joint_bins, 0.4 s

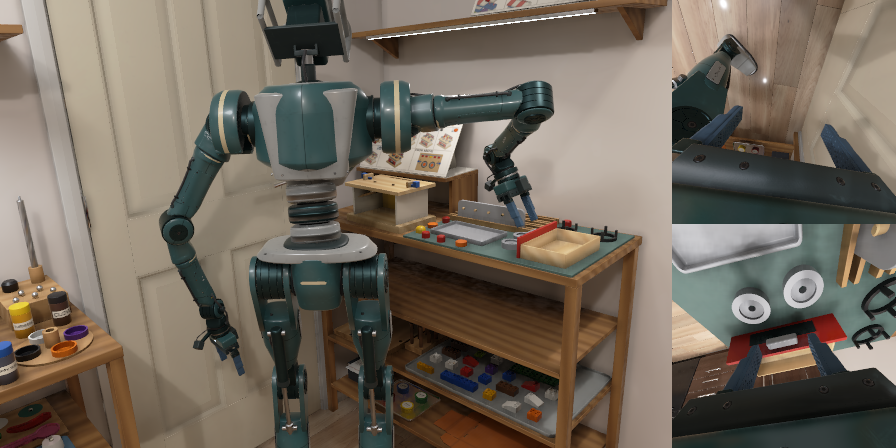R joints 64 104 -96 114 -115 82 -29, 192 -575 947, -30 -36 -88, 74 -68 2, 65. L joints -9 35 -55 52 -130 10 147, 130 327 514, 14 -14 -98, 72 70 0, 110. Torso joints 491. Base. Camera -1325 -215 1387, 95 12 -28, 11 -99 -6

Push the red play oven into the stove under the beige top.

121 126 120 120 126 115 128 151 128 128 128 128 128 128 128 255 128 128 128 128
